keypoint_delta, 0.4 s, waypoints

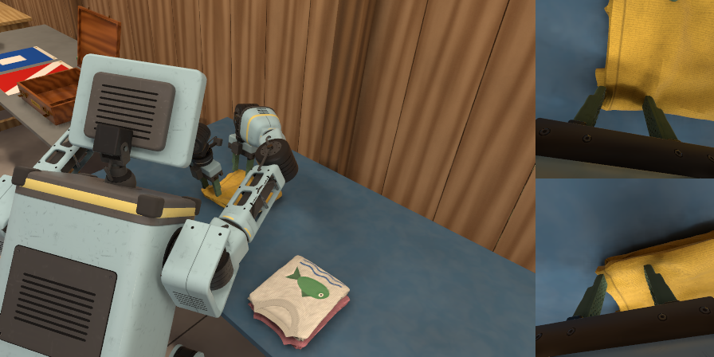R -64 834 1207, -9 99 -14, 72 -3 -69, 55. L -157 834 1102, 15 98 13, 72 -2 -69, 55. Base. Camera 872, 2 58 81, 100 -3 0

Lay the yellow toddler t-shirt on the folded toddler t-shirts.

R499512498 L502509501
